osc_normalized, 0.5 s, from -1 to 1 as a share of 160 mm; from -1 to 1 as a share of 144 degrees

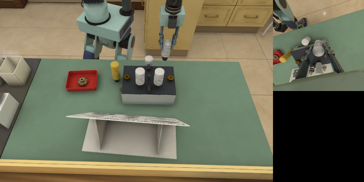R 144 448 222, 1 0 -100, -36 93 0, 39. Camera 838 583 858, -51 -22 -83, -39 92 0

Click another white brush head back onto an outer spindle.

[0.468, -0.075, 0.092, 0.001, 0.002, 0.000, 0.60]
